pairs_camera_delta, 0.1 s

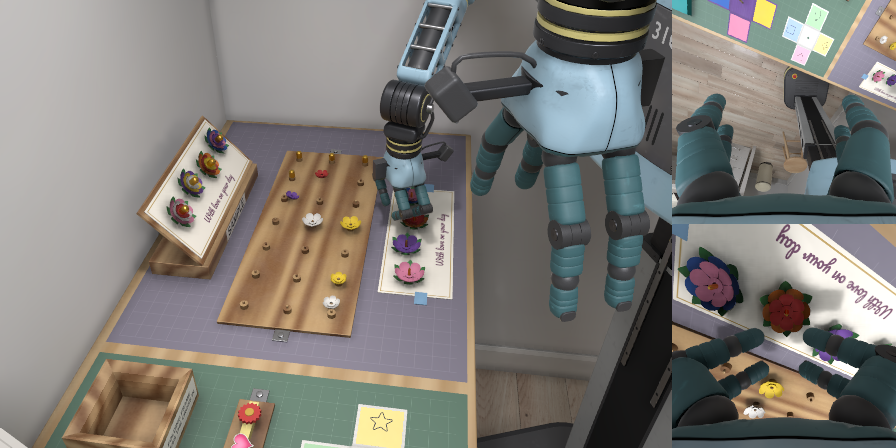R 116 -19 1130, 2 78 62, 33 58 -74, 32, tips 19 -24 110, 19 24 110, -19 22 109, -19 -23 109. L 144 3 434, 2 78 62, -20 -60 77, 112, tips 19 66 131, 19 -66 131, -19 -66 131, -19 66 131. Base. Camera 715, -2 -78 -62

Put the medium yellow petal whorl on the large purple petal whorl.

R: position x=-49 y=-1 z=-6 rotation rx=+0.2 ry=+5.9 rz=+4.6 grip=-2 thumb thumb_x=+0 thumb_y=+1 thumb_z=+0 index index_x=+0 index_y=-1 index_z=+0 middle middle_x=+0 middle_y=+1 middle_z=+0 ring ring_x=+0 ring_y=-1 ring_z=+0 | L: position x=+0 y=+0 z=+0 rotation rx=+0.0 ry=+0.0 rz=+0.0 | base forward=+0 left=+0 turn_left=+0.0
